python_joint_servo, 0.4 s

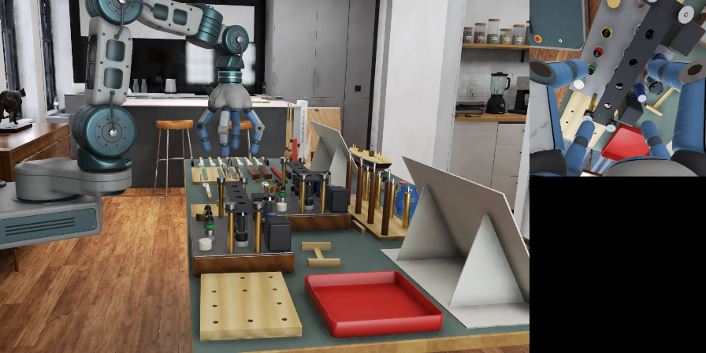R joints 54 -56 -1 110 1 71 43, 473 -122 284, 0 0 -100, 76 -65 0, 100, tips 0 -59 158, 59 0 157, 0 59 158, -59 0 157. Torso joints 592. Base. Camera -113 -1197 470, 53 82 -21, 84 -54 2
arm.servo_j([0.943, -0.985, -0.012, 1.921, 0.009, 1.231, 0.744])
arm.gripper.move(0.100)
arm.move_thumb(0.000, -0.059, 0.158)
arm.move_index(0.059, 0.000, 0.157)
arm.move_middle(0.000, 0.059, 0.158)
arm.move_ring(-0.059, 0.000, 0.157)
torso.move(0.592)
base.move(0.000, 0.000, 0.000)

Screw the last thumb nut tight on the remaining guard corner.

finish()
